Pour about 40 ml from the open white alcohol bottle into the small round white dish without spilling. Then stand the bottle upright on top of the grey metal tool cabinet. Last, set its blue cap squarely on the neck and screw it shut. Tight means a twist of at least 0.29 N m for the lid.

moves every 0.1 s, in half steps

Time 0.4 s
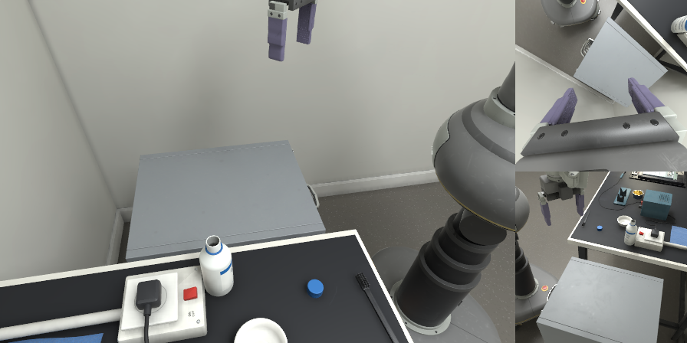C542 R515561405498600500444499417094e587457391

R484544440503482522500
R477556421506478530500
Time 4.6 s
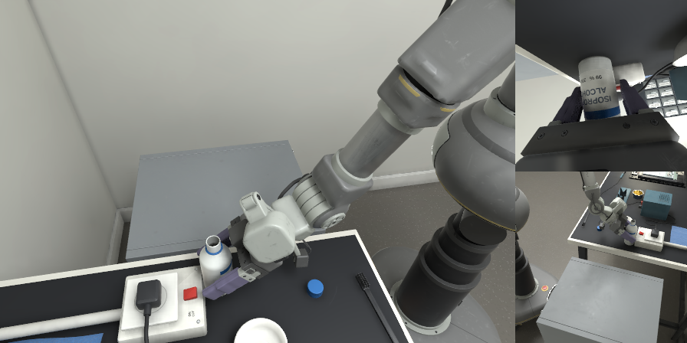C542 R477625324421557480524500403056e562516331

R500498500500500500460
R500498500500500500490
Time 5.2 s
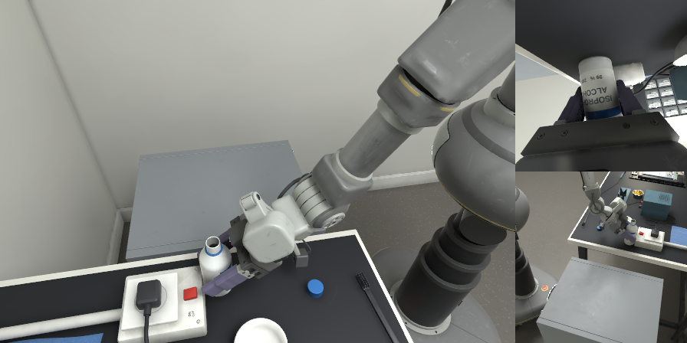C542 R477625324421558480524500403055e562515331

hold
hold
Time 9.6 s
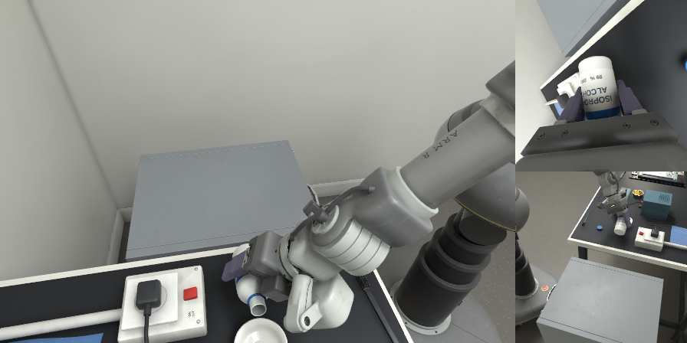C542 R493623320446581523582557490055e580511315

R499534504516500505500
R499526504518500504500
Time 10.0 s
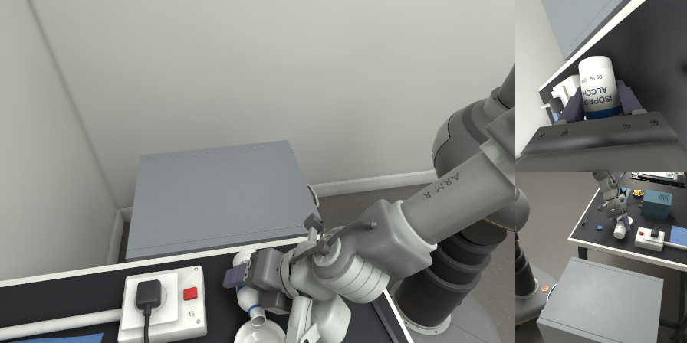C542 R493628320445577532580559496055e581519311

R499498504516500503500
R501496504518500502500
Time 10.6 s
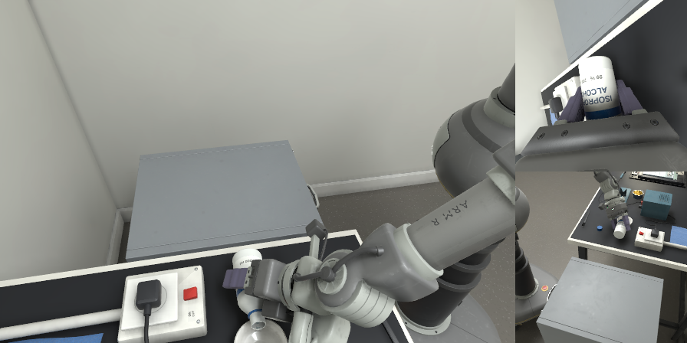C542 R493628321443571542579561504055e583524309

R501498502
hold
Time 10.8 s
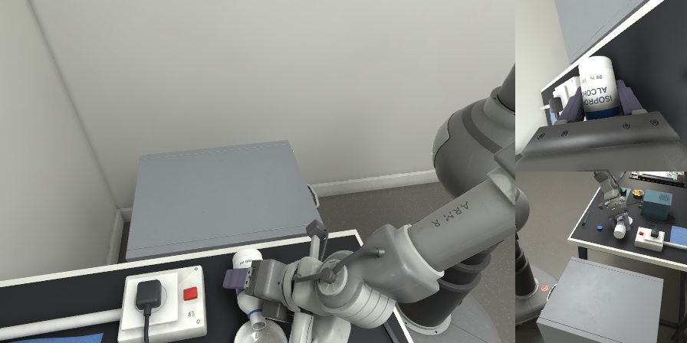C542 R493628321443571542579561504055e583524309

hold
hold
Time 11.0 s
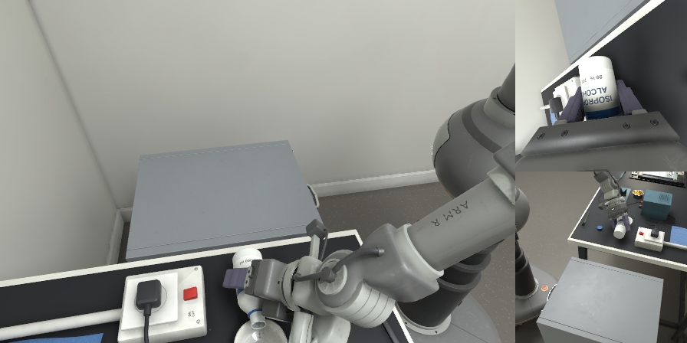C542 R493627321443571542579561504055e583524309

R500498500504500501500
R500498500509500501500
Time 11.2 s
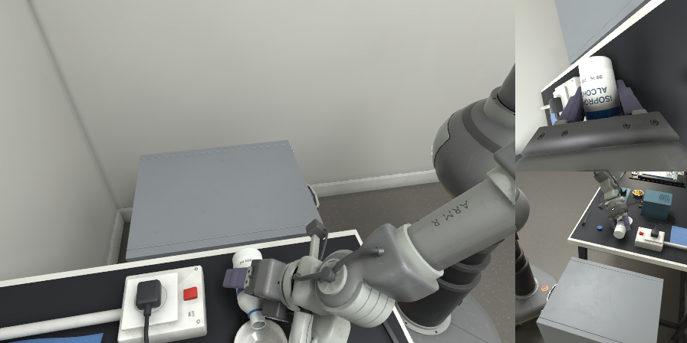C542 R493627321443571542579561505055e583524309

R500498500511500502500
R501498502510500503500
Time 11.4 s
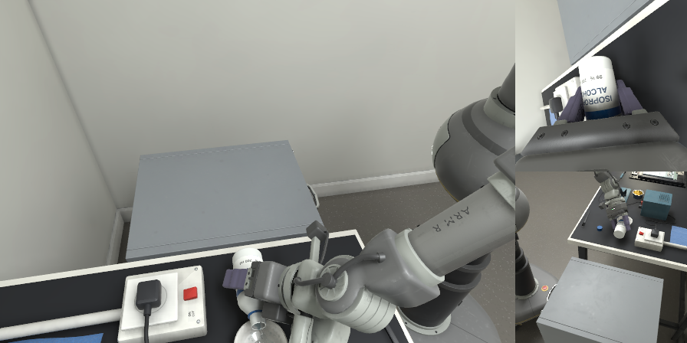C542 R493627321443569544579561507055e584526308

R501498502507500502500
hold
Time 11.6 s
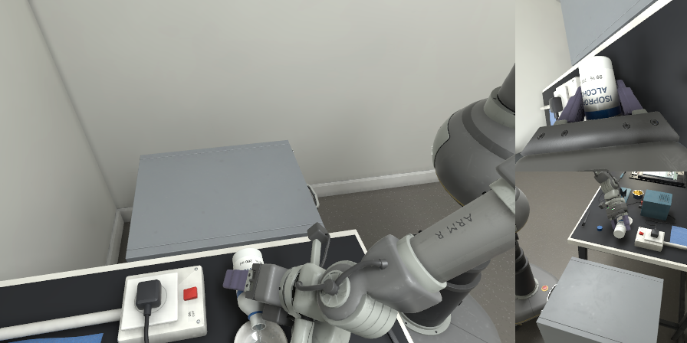C542 R493627321442568546579561508055e584527308

R500498500503500501500
R500498500503500501500
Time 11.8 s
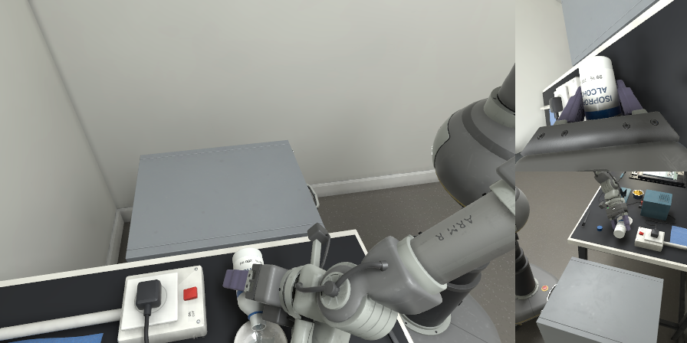C542 R493627321442567547579561509055e584527308

R500496500
R500496500503500501500
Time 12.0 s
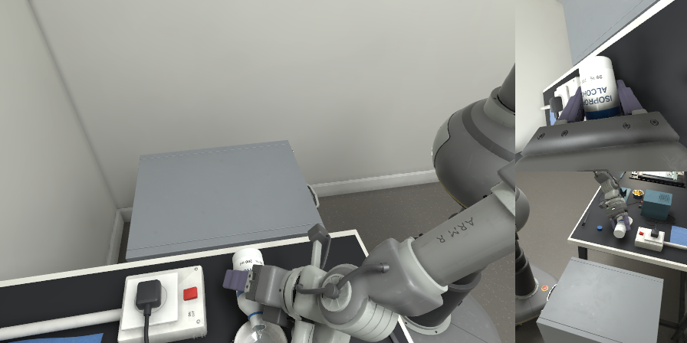C542 R493627321442567547578562509055e584527308

hold
R500498500503500501500
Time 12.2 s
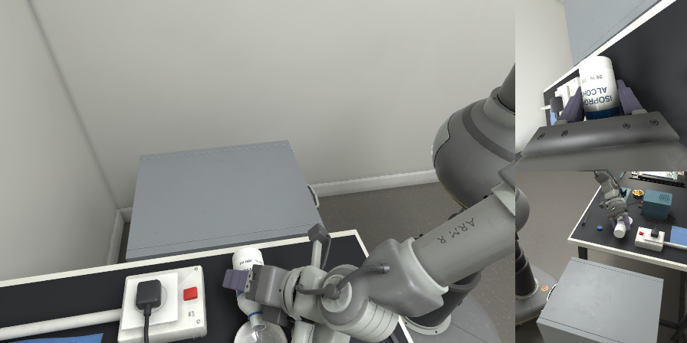C542 R493627321442566548578562510055e585528307

R500498500502500499500
hold
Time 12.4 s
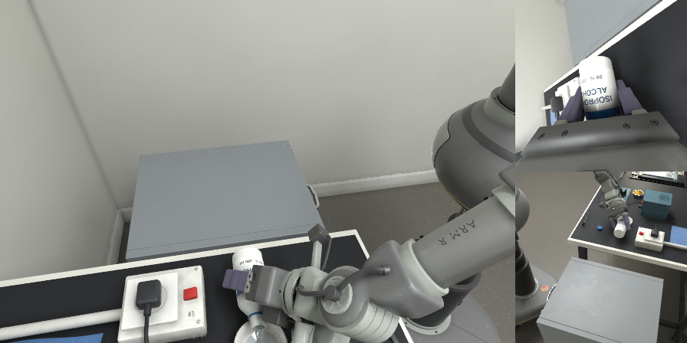C542 R493627321442566548578562510055e585528307

hold
hold
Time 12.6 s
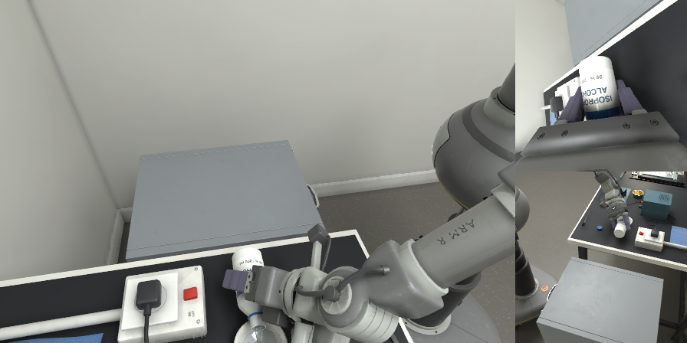C542 R493627321442566548578561510055e584528308

R501496502503500501500
R501494502504500501500
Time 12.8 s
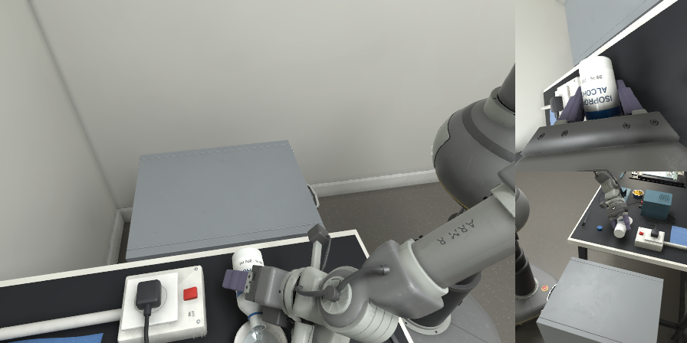C542 R493627321442566548578561510055e584528308

R503494501507500502500
hold
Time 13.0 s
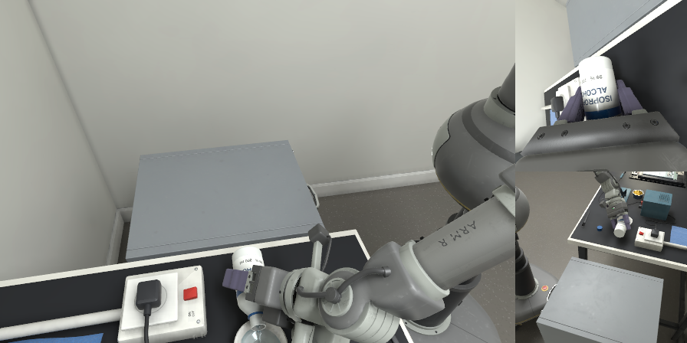C542 R493626321442565549578562511055e585528307

hold
R500498500
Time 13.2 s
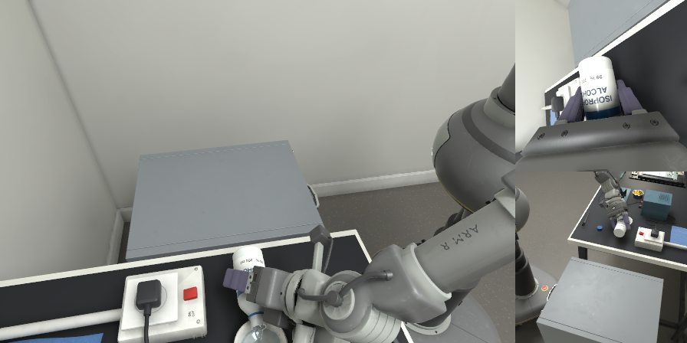C542 R493626321442564550578562512055e585529307

hold
hold
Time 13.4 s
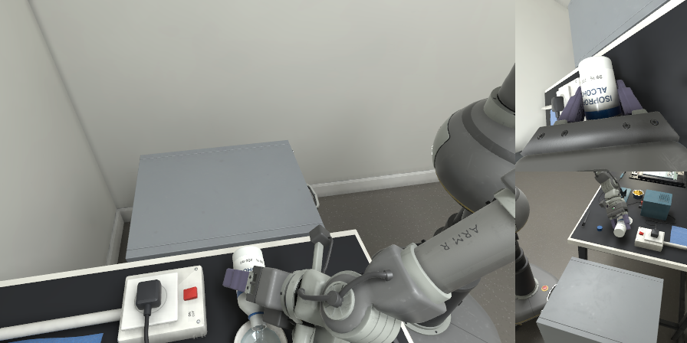C542 R493626321442564550578562512055e585529307

R500498500502500499500
hold
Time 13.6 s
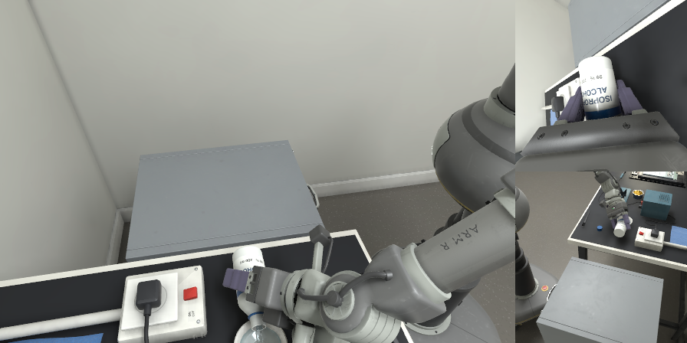C542 R493626321442564550578562512055e585529307

R500502500496500499500
R500508500487500498500
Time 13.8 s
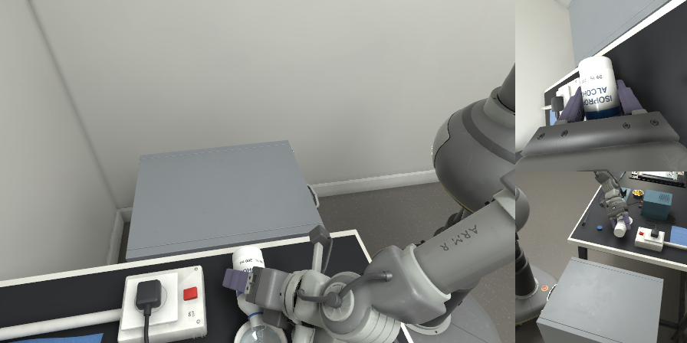C542 R493626321442564550578561512055e585529307

R501508497473500496500
R503508497466500495500
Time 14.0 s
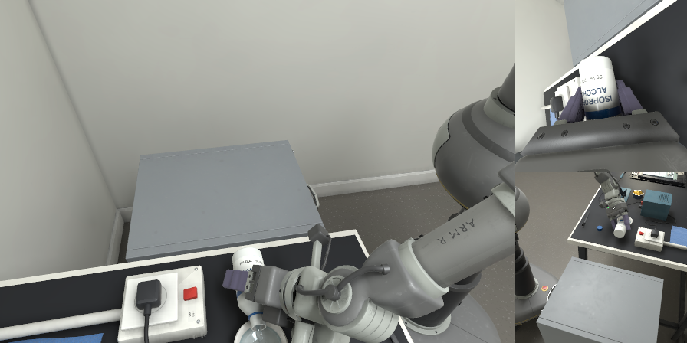C542 R493627321442567546578562508055e584527308

R502504493461500492500
R502504493459500493500
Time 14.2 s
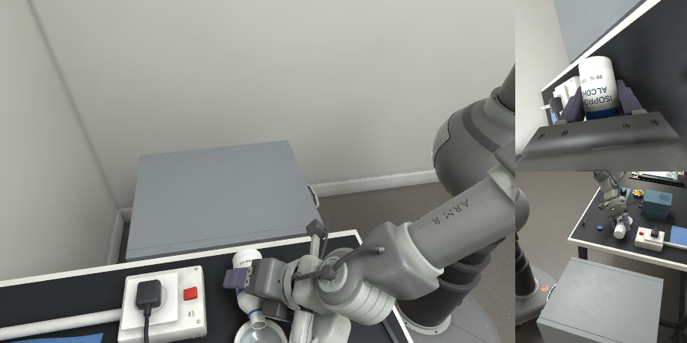C542 R493628321443573538579561501055e583523309

R501500491459500493500
R502496489459500493500
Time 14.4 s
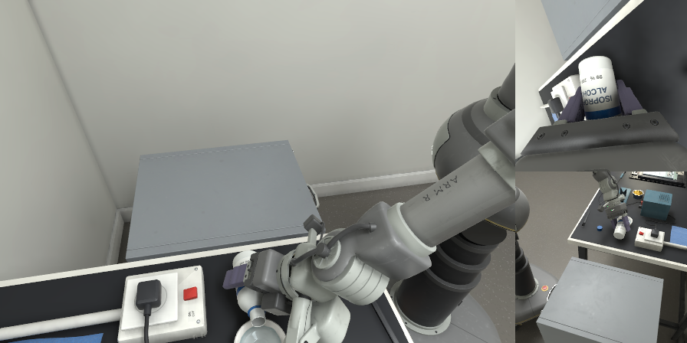C542 R493628320445578529581559494055e581518312

R504490486459500493500
R502486487461500492500
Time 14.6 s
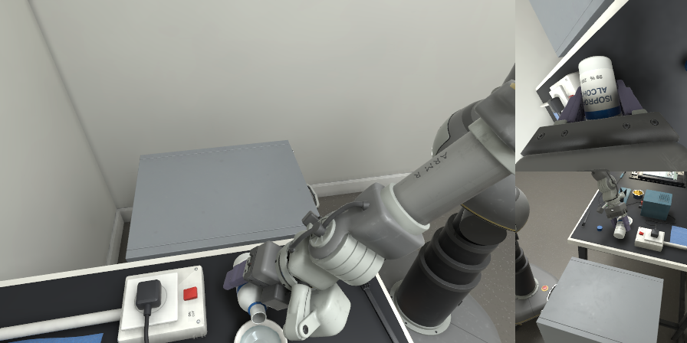C542 R494628319447582519582556487055e578514315

R501488491473500494500
hold
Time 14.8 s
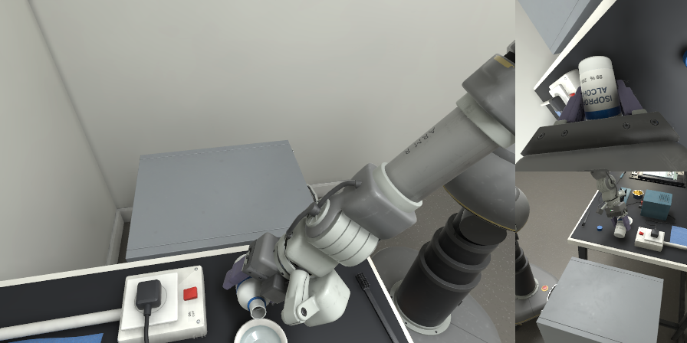C542 R494626318448585510583553482055e575510319

hold
hold
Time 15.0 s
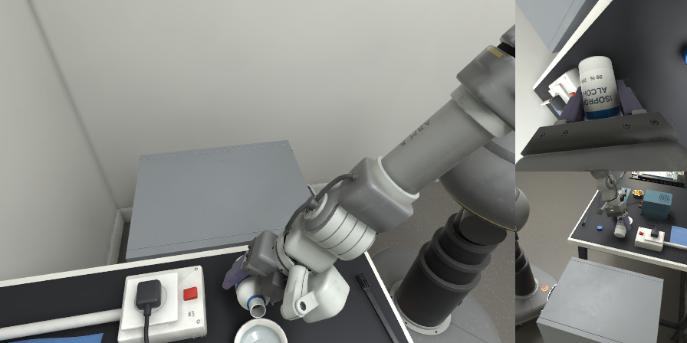C542 R494626318449585509583552481055e575509319

hold
hold
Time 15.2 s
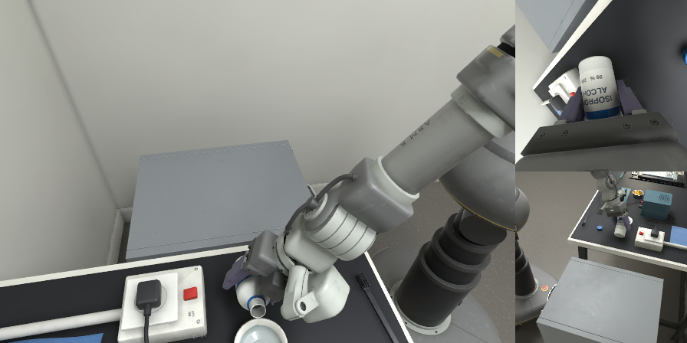C542 R494626318449585509583552481055e575509319

hold
R506494513494502500500
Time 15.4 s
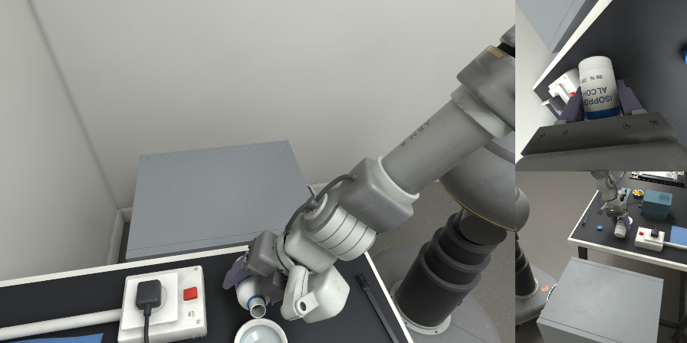C542 R494626318449585509583552481055e575509319

R511488526487502500500
R517478551474506498500
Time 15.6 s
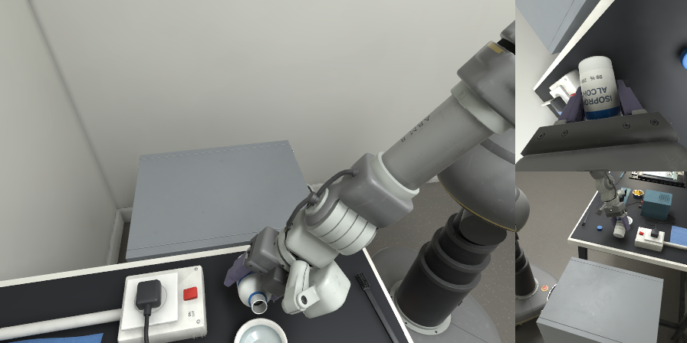C542 R494626319448585507583552478055e575507320

R524472570465508497500
R527470586459510497500
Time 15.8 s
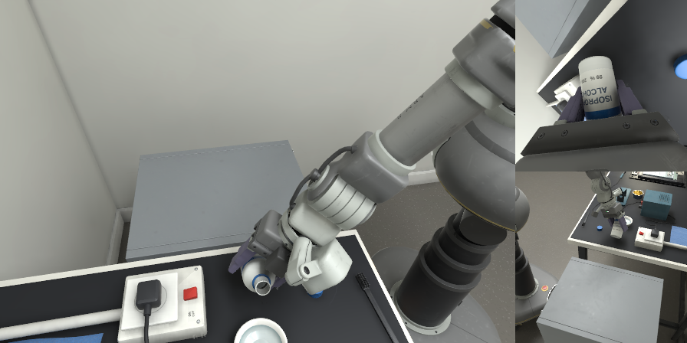C542 R496623325449586499583549472055e573502324

R531474591457510498500e460444581
R533478590455510498500e452456590
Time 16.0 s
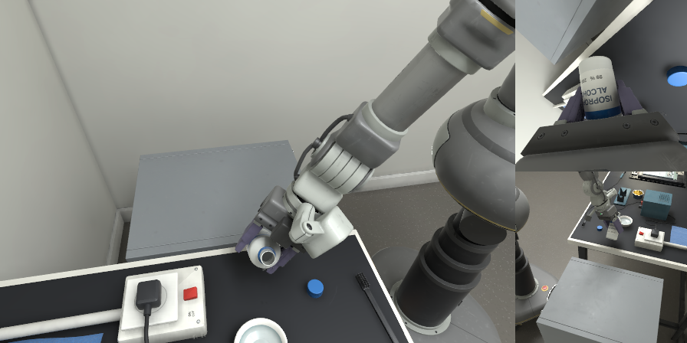C542 R499621332449585490582544463055e570497331

R533484590454510496500e446468601
R531488591454510496500e441478613
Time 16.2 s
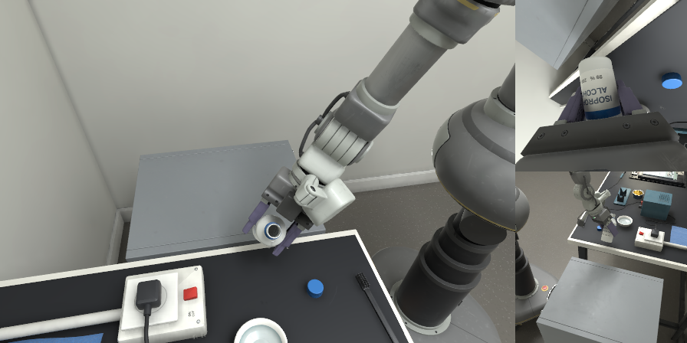C542 R502619340449584480581539455055e566494339

R531490591453508497500e441490617
R532494593453508497500
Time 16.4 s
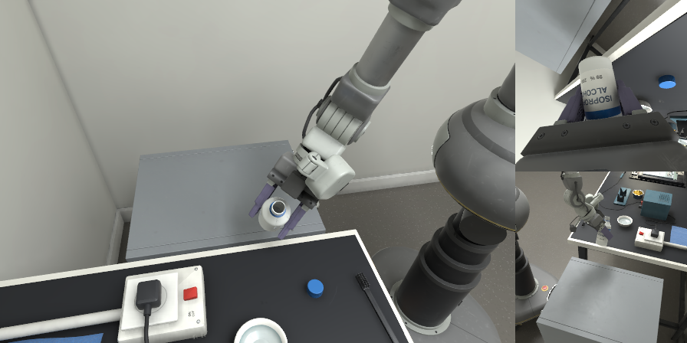C542 R504619348449580470579531448055e561493349

R532498593453510497500
R532504593454510496500
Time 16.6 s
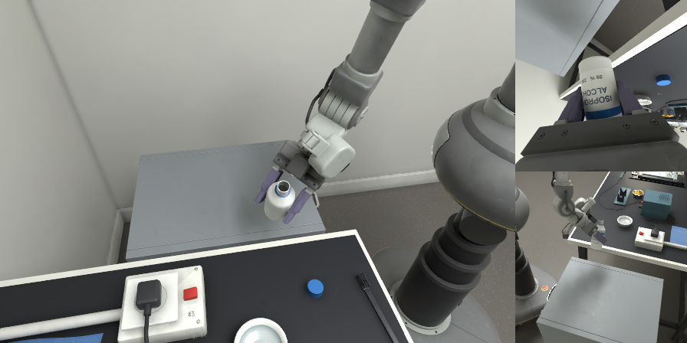C542 R507618356448576461578523442055e556494359

R531510591454510496500
R531520591453510499500e451562629
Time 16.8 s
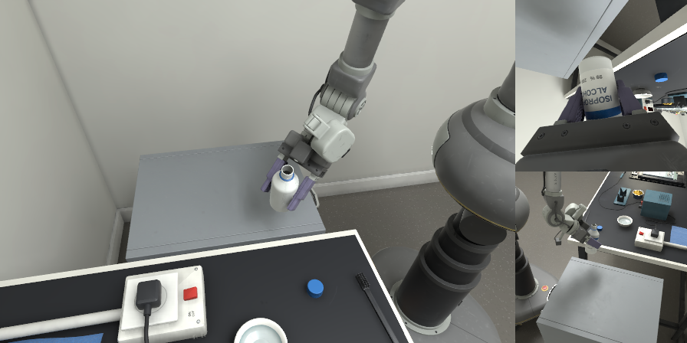C542 R510619364447570452576515437055e552496370

R530536589455508498500e455582623
R524568570466506499500
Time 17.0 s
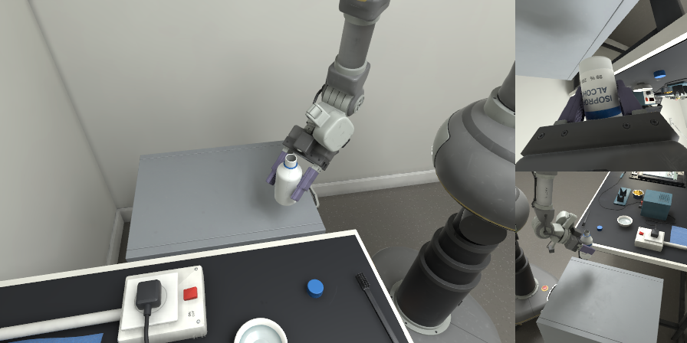C542 R512621372446563444574505433055e547503381

R515594545478504499500
R507594521489502499500
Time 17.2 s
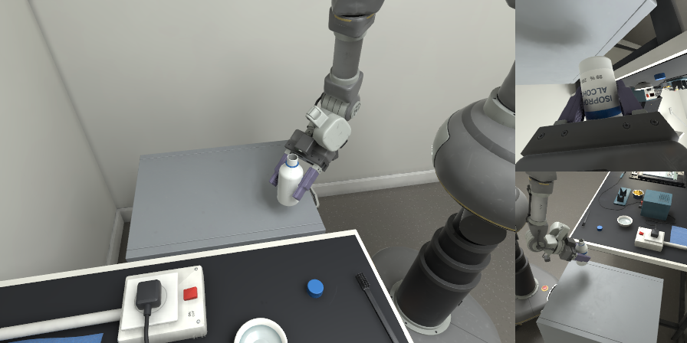C542 R514629376446559440574499433055e544513389

R503576509
R501548504
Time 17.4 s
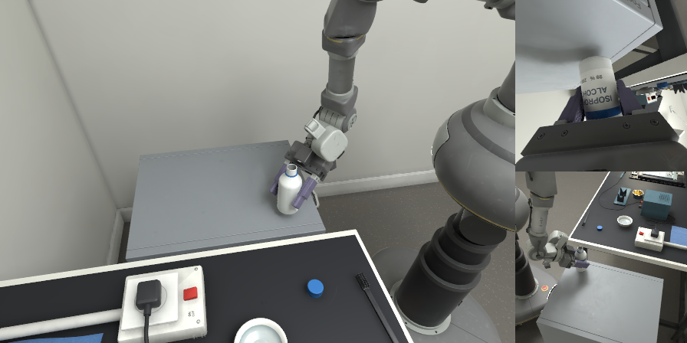C542 R514637377445557439574498432055e543521392

R503528501
R502514499
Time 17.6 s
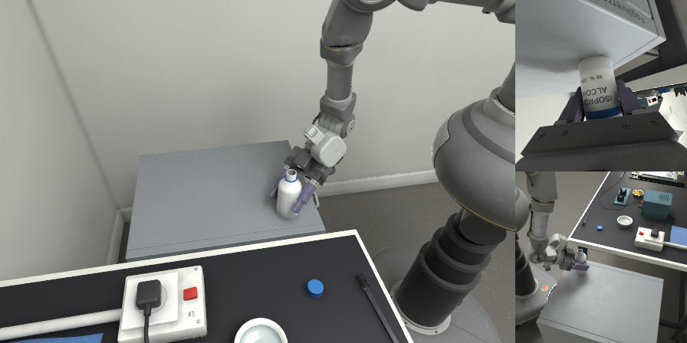C542 R514640378445557439573498432055e542524392

hold
hold
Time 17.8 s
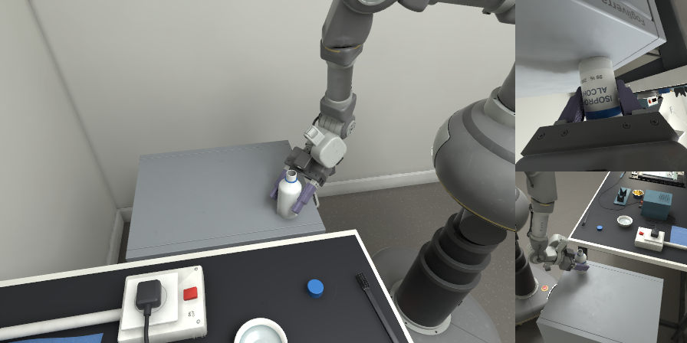C542 R514640378445557439573498432055e542524392

R500502500
R500500500500500500535
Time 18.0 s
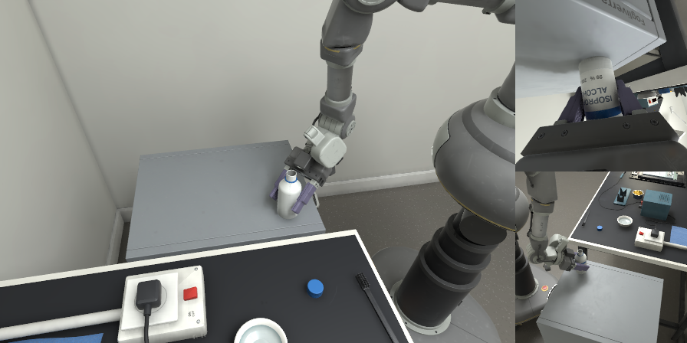C542 R514640378445557439573498432055e542524392

R500498500e499500492
hold
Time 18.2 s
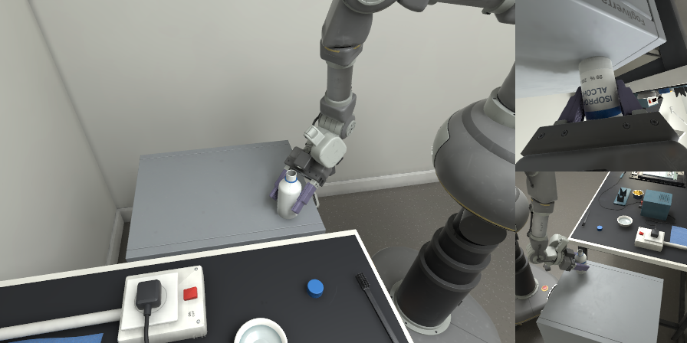C542 R514640378445557439573498432055e542524392

hold
hold
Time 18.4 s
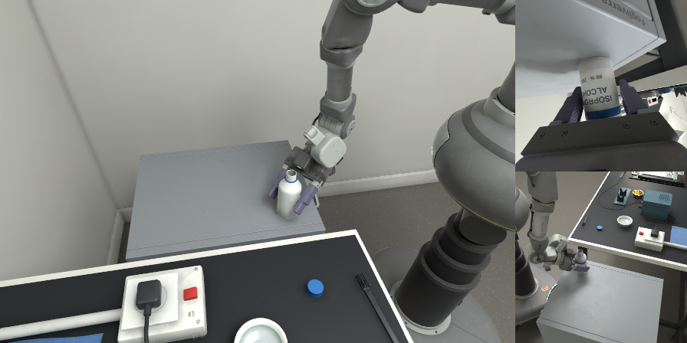C542 R514640378445557439573498432076e542524392

hold
hold
